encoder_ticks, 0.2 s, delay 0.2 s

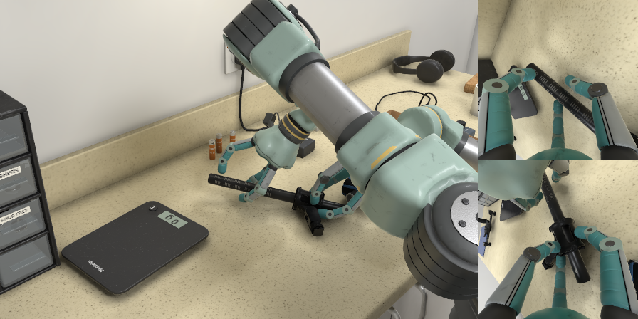R joints 61 -11 -60 73 -131 75 -56, 471 303 946, -4 78 -63, 18 -61 -77, 29, tips 0 0 145, 38 15 149, -20 17 149. L joints -61 145 29 96 -121 88 -20, 527 449 945, 5 61 -79, 68 -60 -42, 54, tips 0 21 150, 42 -24 146, -31 -18 145. Torso joints 356. Camera -389 438 1514, 87 1 -49, 2 -100 0
2737,1923,1365,2875,563,2903,1412,29,0,0,145,38,15,149,-20,17,149,1358,3701,2381,3135,667,3052,1819,54,0,21,150,42,-24,146,-31,-18,145,356

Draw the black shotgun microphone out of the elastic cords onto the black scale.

2734,1924,1364,2875,562,2903,1412,14,0,11,137,16,9,144,-14,13,147,1358,3701,2381,3134,667,3052,1819,50,0,16,147,39,-23,147,-33,-19,147,355
